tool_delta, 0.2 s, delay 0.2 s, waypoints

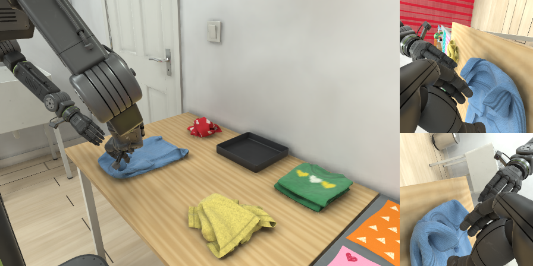R -263 466 819, 11 86 51, -86 -17 47, 35, tips 12 15 104, 18 63 106, 3 63 105, -10 63 102, -23 65 92. L -384 462 942, 59 78 21, -46 11 88, 34, tips 12 -16 104, 17 -63 105, 3 -63 105, -10 -64 103, -24 -65 92. Base. Camera 1311, 0 42 91, 100 1 0

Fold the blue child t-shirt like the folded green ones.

R471499523511525507501t500500500i500500500m500500500r500500500l500499500 L486529505492533493500t500500500i500500500m500500500r500500500l500500500 B500501500
